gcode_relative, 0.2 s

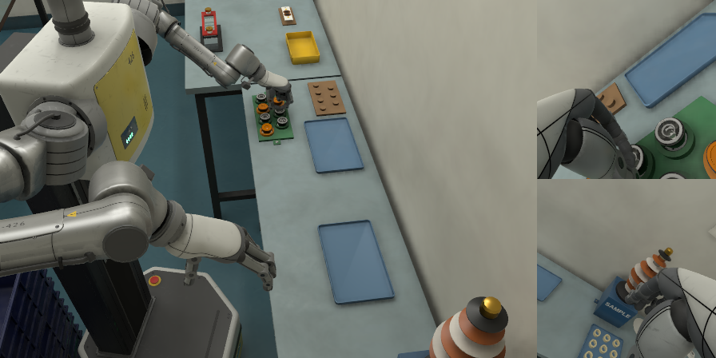R 418 -377 1242, 5 1 -100, 98 18 5, 104, tips 9 -10 133, 25 112 135, 7 113 135, -11 113 131. L 355 572 832, 6 1 -100, -97 -24 -6, 0, tips 19 -44 122, 20 -56 122, 7 -47 73, -11 -45 65. Base. Camera 577 -823 1920, -14 69 -71, 99 16 -3

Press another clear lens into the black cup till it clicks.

T1 G91 G1 X-0.9 Y-1.4 Z-0.1
T2 G91 G1 X-0.8 Y-0.9 Z-8.7
T2 M100 (thumb) 1.0 -3.4 -0.8
T2 M100 (index) 0.9 3.4 -1.3
T2 M100 (middle) 0.0 -0.9 -2.3
T2 M100 (ring) 0.0 -0.4 -1.8
